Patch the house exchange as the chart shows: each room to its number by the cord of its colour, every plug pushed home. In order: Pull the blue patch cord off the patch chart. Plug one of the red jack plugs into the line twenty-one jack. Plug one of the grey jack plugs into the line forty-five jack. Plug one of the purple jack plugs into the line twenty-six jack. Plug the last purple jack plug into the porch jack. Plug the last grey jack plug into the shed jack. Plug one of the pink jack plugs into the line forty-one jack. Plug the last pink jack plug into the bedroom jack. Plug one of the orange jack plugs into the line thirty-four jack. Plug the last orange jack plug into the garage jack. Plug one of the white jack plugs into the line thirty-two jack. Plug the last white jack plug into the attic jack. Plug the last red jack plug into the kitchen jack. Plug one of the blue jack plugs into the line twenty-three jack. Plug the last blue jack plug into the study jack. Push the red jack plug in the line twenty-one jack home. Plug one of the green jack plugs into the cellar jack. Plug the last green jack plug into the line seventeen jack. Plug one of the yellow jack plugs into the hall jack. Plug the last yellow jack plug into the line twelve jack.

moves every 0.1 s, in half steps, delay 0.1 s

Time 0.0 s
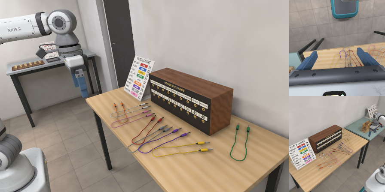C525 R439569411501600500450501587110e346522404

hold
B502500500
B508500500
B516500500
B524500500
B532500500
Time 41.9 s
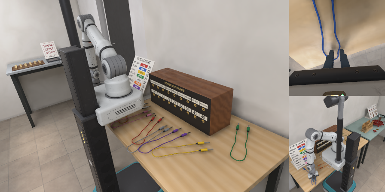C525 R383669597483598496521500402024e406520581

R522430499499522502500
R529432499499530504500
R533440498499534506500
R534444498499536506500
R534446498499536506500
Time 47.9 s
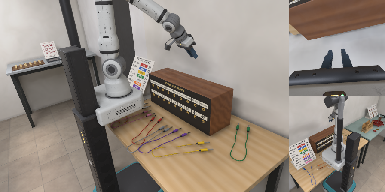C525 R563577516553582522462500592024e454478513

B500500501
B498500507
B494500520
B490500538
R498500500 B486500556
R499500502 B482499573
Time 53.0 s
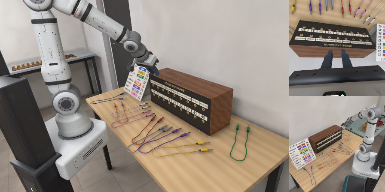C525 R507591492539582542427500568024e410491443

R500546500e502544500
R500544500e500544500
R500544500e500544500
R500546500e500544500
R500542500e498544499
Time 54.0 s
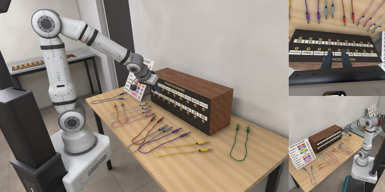C525 R507614492539582542427500568024e411514443

R500544500e500544500
R500544500e500544500
R500542498e500544500
R500542500e498544500
R500542500e500544500
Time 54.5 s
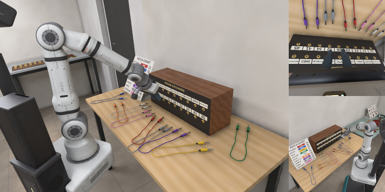C525 R507625492539582542427500568024e411523443

R500544500e500544500
R500546500e500544500
R500546500e500544500
R500544500e500544500
R500542500e498544500
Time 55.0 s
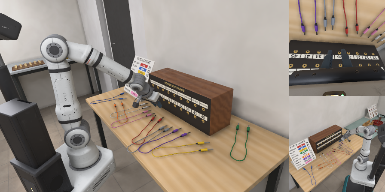C525 R507637492539582542427500568024e411537443

R500542500e498544500
R500542500e500544500
R500542500e500542500
R500542500e500542500
R500542500e500542500
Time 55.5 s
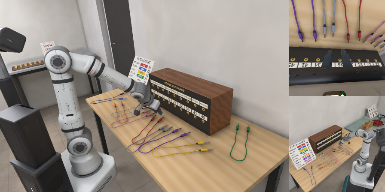C525 R507648492539582542427500568024e411548443

R500542500e498542500
R500536500e496542499
R500530500e491542498
R500520500e493532497
R500512500e498518499
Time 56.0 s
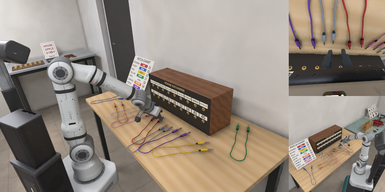C525 R507657492539582542427500568024e410558443

hold
R500504500
hold
hold
hold
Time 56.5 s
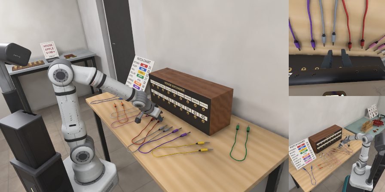C525 R507658492539582542427500568024e410559443

R504514499500506500500
R508530498500514500500
R510550498500522500500
R512558497500524500500
R510554498500518500500
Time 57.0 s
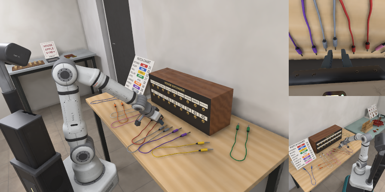C525 R509667491544582537436500577024e415559445

R504544499
R500526500500502500500
hold
hold
R500500500
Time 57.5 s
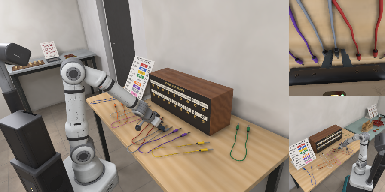C525 R510673491546582535439500579024e420560447

R500500500500500500476
hold
hold
hold
hold
hold
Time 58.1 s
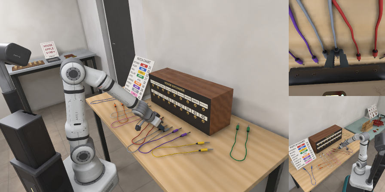C525 R510673491546582535439500579012e420560447

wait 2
R498478500
R491460504500496500500
R472460513500484500500
R456478521500474500500
R444490526500468500500
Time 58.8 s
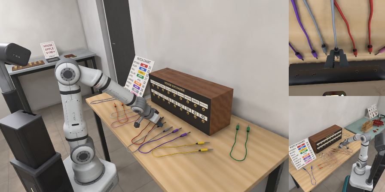C525 R506666493543582538434500575012e412559444

R443496528500468500500
R447506527500468500500
R452518524500472502500
R470530513502482501500
R489536505
